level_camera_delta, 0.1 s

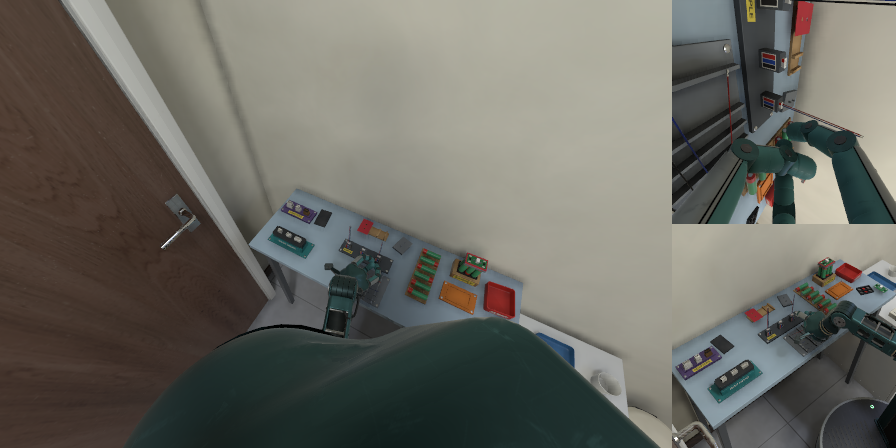R 119 746 356, 60 46 66, 53 -84 9, 14, tips 0 22 122, 10 6 152, -11 6 152. Base. Head -35 55. Camera 824, 0 82 57, 100 0 0

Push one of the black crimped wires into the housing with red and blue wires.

R494505494496511515499t500500501i499500499m500500500 B500500500
